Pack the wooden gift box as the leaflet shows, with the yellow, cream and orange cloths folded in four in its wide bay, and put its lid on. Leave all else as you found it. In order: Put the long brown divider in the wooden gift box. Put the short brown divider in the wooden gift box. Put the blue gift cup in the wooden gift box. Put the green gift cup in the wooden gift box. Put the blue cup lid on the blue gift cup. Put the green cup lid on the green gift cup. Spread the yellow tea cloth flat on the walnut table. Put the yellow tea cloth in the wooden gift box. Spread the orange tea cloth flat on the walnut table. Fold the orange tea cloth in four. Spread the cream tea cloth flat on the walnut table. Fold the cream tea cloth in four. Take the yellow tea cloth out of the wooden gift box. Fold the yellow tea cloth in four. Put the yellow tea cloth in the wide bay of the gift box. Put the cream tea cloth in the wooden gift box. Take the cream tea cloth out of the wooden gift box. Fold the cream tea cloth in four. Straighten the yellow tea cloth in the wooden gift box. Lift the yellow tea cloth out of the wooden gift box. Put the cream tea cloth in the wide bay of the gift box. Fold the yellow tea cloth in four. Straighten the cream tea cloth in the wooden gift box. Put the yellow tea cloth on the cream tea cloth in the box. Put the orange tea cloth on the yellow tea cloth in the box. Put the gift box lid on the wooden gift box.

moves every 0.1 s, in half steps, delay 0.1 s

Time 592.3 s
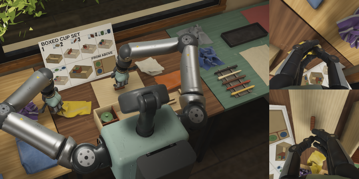C551 R498861552489598518551521417000t500493645i523502646m500507648r477502646e575766534 L418863506504599511410499544000t500507645i523504644m500490649r477504645e392770430

hold
hold
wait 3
L501498498500498500500
L503496500500494500500
L502496501497492500500
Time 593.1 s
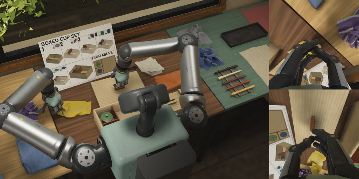C551 R498861552489598518551521417000t500493645i523502646m500507648r477502646e575766534 L418862506504599511410499543000t500507645i523504644m500490649r477504645e392770430

L502496501497492500500
L502494501500492500500
L502494501500492500500
L502494501497494500500
L502496501497494500500
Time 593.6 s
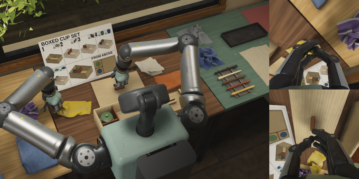C551 R498861552489598518551521417000t500493645i523502646m500507648r477502646e575766534 L418862507503599510407499536000t500507645i523504644m500490649r477504645e393770432

L502496501500492500500
L503496500500492500500
L503496500497492500500
L502494501497494500500
L502494501500494500500
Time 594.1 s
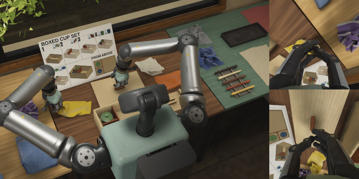C551 R498861552489598518551521417000t500493645i523502646m500507648r477502646e575766534 L418861507502600508404500529000t500507645i523504644m500490649r477504645e393770434

L502496501500492500500
L502496501499492502500e509492512
L502494501497492500500
L502494501498492499500
L502496501500494500500
